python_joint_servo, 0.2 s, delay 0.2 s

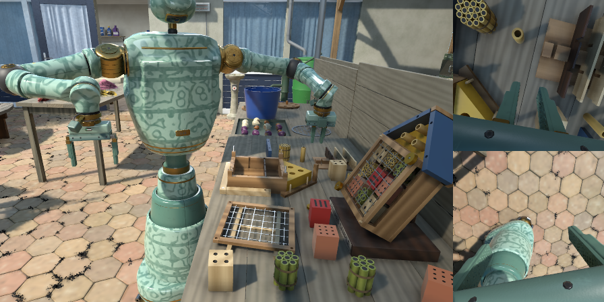R joints 62 75 -68 128 111 -105 97, 346 -330 164, 0 0 -100, -20 -98 0, 110. L joints 26 83 -35 101 114 -107 21, 339 520 132, -16 7 -98, 46 89 -2, 26. Torso joints 382. Base. Camera 1301 -296 514, -87 37 -34, 39 92 1
right.servo_j([1.087, 1.317, -1.193, 2.237, 1.933, -1.840, 1.687])
right.gripper.move(0.110)
left.servo_j([0.462, 1.453, -0.609, 1.755, 1.987, -1.869, 0.370])
left.gripper.move(0.026)
torso.move(0.382)
base.move(0.000, 0.000, 0.000)

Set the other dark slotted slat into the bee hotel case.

right.servo_j([1.087, 1.316, -1.194, 2.236, 1.934, -1.841, 1.688])
left.servo_j([0.474, 1.441, -0.593, 1.475, 1.981, -1.914, 0.123])
